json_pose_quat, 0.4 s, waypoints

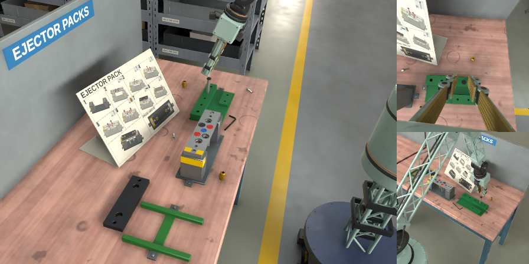R -43 -817 151, -2 -33 -94, -100 8 -1, 34. Camera 1184 -546 821, -76 -18 -63, -28 96 6
{"arm": {"position": [-0.043, -0.817, 0.151], "rotation": [0.122, 0.666, -0.726, 0.118], "gripper": 0.034}}

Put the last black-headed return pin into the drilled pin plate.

{"arm": {"position": [-0.049, -0.816, 0.120], "rotation": [0.125, 0.661, -0.731, 0.112]}}
